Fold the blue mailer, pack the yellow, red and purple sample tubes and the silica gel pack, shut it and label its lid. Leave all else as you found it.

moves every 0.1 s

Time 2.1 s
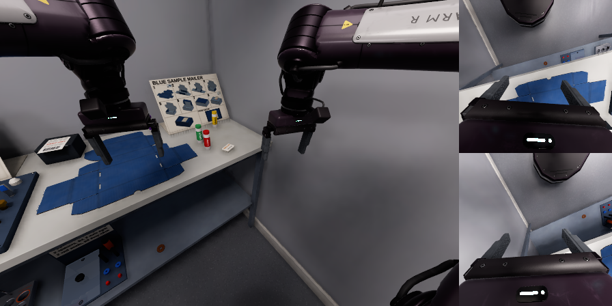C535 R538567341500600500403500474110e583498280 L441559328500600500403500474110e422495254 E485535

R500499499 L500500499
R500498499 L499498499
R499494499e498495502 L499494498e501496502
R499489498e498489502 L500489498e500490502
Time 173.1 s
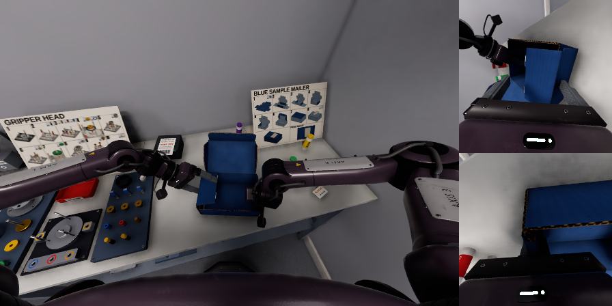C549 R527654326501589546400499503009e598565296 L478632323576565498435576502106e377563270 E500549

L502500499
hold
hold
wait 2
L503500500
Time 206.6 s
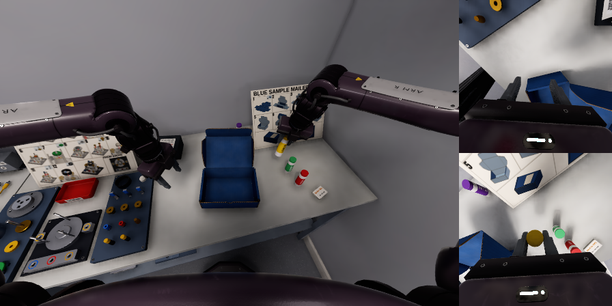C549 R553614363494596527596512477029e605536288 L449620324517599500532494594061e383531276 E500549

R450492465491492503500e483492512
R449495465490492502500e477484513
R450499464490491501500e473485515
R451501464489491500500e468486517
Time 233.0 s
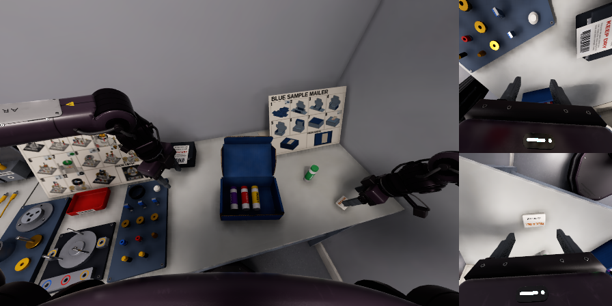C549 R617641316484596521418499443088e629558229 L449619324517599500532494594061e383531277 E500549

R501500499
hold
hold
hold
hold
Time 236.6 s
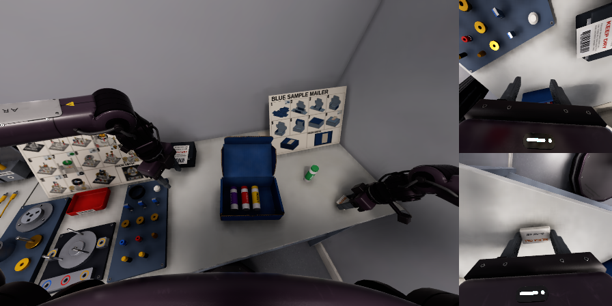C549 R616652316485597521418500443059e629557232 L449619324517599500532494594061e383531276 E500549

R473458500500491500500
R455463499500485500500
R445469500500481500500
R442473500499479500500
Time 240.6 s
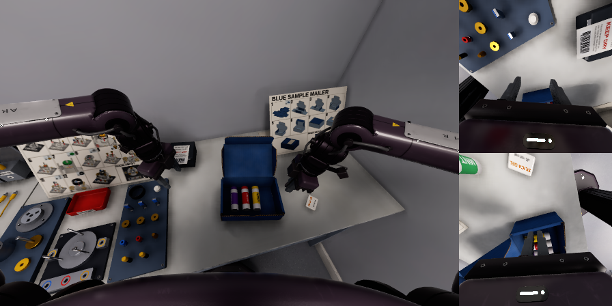C549 R554626317483598502480498402014e622545268 L449619324517598500532494594061e383531276 E500549

R558514497497520491540
R553524499497519491540
R548532498498517491540
R540532498499514493531
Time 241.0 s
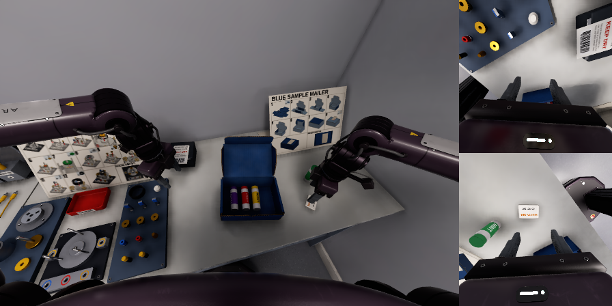C549 R578636316496600501453499412071e625548260 L449619324517599500532494594061e383531276 E500549

R524520498499509496500
R509507498
R501501499
hold
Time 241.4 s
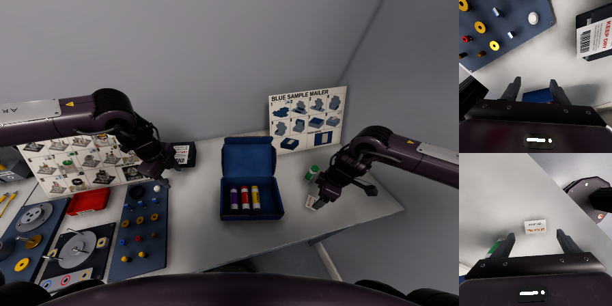C549 R585642316499600500446500416088e626550259 L449619324517599500532494594061e383531276 E500549

hold
hold
R498513500
R497528501501499499500
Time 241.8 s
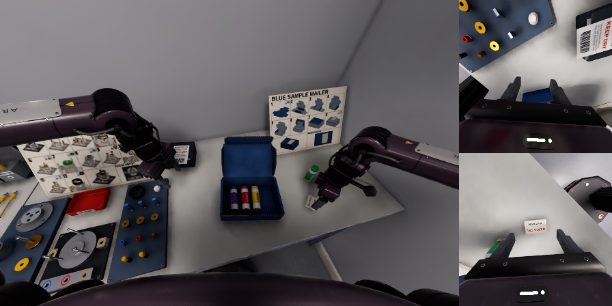C549 R584644316499600500446500416088e625550260 L449619324517599500532494594061e383531277 E500549

R498533500
R499530499500499500496e494505513
R499518499e496500509
R500505499e498501505
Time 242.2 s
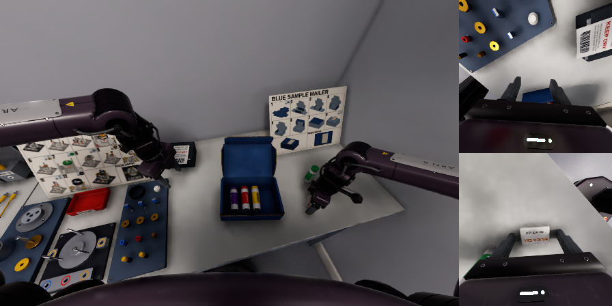C549 R584657316500600500447500415084e624552264 L449619324517599500532494594061e383531276 E500549

R500499499501501500496e499500501
Re499500502
R500499499500500500496
hold
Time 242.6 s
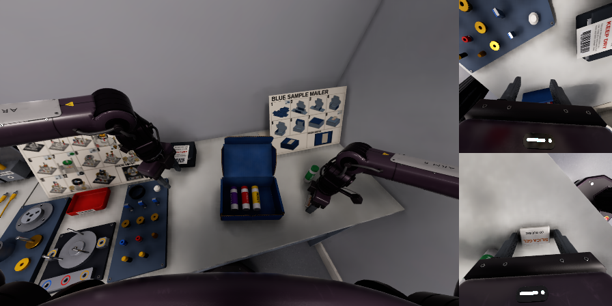C549 R584657317500600500447500416076e624552264 L449619324517599500532494594061e383531276 E500549

R499499499500500500496
hold
R500499499500500500496
R500499499
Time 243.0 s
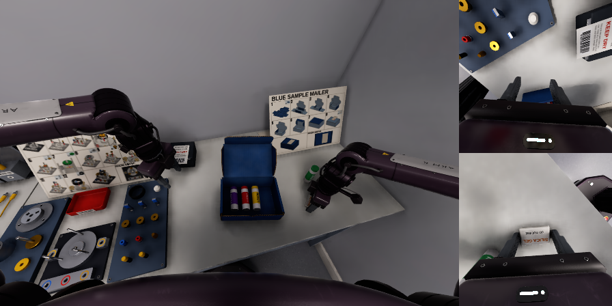C549 R584657317500600500447500415068e624552264 L449619324517599500532494594061e383531276 E500549

R500499499500500500496
hold
R499499499501500500496
hold
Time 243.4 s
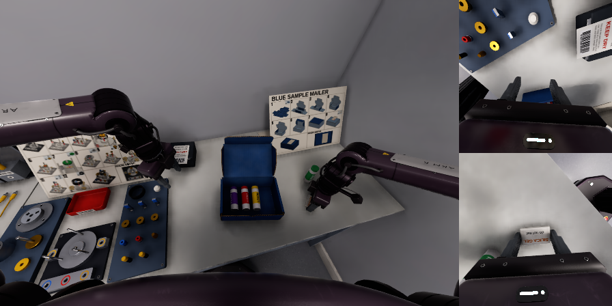C549 R584657316500600501447500415060e624552264 L449619324517599500532494594061e383531276 E500549

R500499499500500500496
hold
hold
R499496499
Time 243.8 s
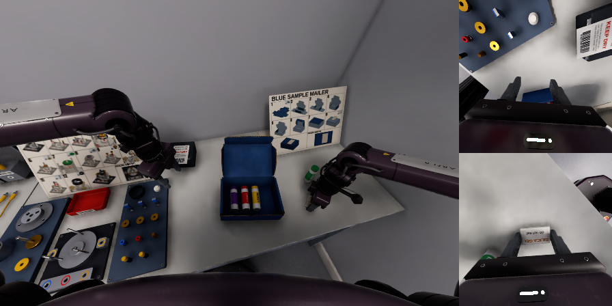C549 R584657317500600500447500415059e624552264 L449619324517599500532494594061e383531276 E500549

R497480499500499500500
R493463499500498500500
R480456499501493501500
R466456500501487502500
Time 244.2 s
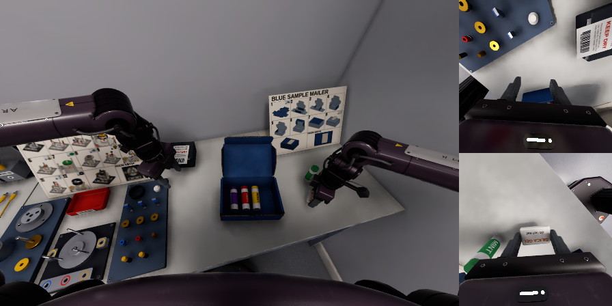C549 R579643317499600502451501413059e625550262 L449619324517599500532494594061e383531276 E500549

R455461500501484502500
R449468500501482502500e483478529
R445478500500480501500e475473538
R443487500500480499500e467475544
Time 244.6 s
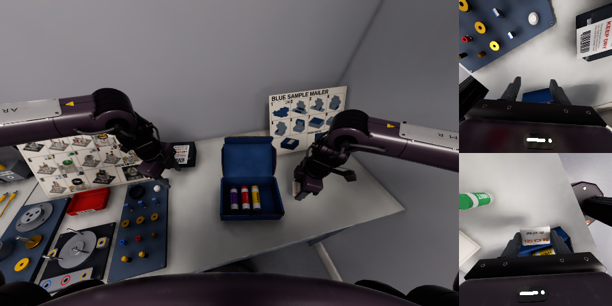C549 R558629317496600502477501403059e618541274 L449619324517599500532494594061e383531277 E500549

R444500500499481498500e456478548
R450509500499483497500e454487544
R468508500500489498500
R488503499500496499500
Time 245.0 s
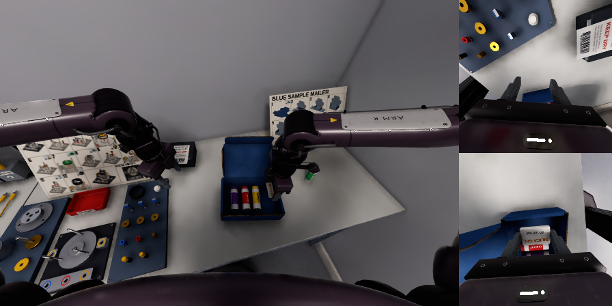C549 R538631317500600500501500400059e602534291 L449619324517598500532494595061e384531276 E500549

hold
hold
hold
hold
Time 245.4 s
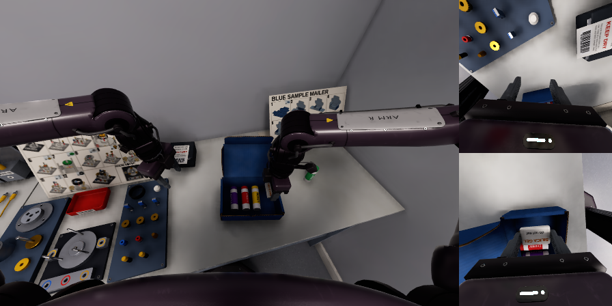C549 R537631318500600500501500400059e600535292 L449619324517599500532494594061e383531276 E500549

hold
hold
hold
R502500498
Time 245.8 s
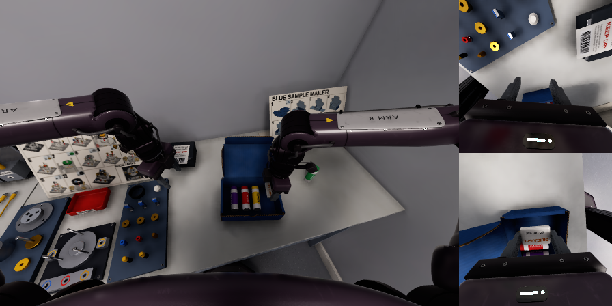C549 R537631317501600500501500400059e601535291 L449619324517598500532494594061e383531276 E500549

hold
hold
hold
R499519500
R499538500500499501500
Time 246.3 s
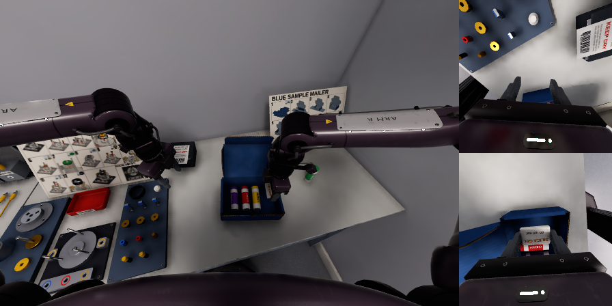C549 R537635318501600500501500400059e600536293 L449619324517598500532494594061e383531276 E500549

R500545499
R500542499e491520510
R500533499
R501521498500500500514 L503500498500499499496
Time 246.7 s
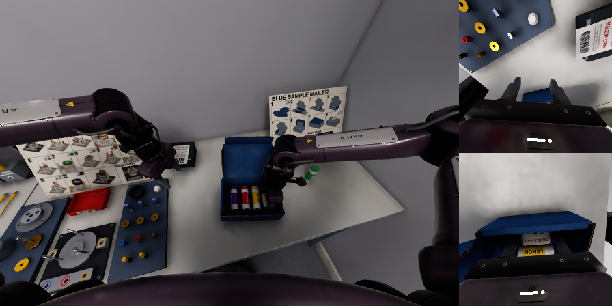C549 R537653318500600500502500400059e597546296 L449619324517599500532494594061e383531276 E500549

R501510498500500500509 L520505495499495496500
R500499499 L538511492498491493500
R500480498 L546513491497490492500
R501462497 L547513492497490492496e513508520
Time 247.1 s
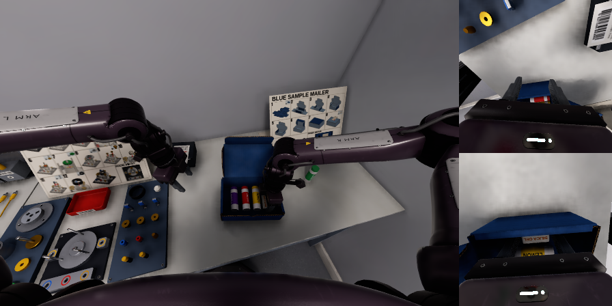C549 R537652317500600500502500400068e598545296 L463624322526597499521495598057e386534281 E500549

R501450497 L546513491497489491500e514509519
R500444498500500500512 L546513491497489491500
R498443505501500500500e503471489 L546513491497489491500
R497443514502501500500e496463490 L543512492497490491500
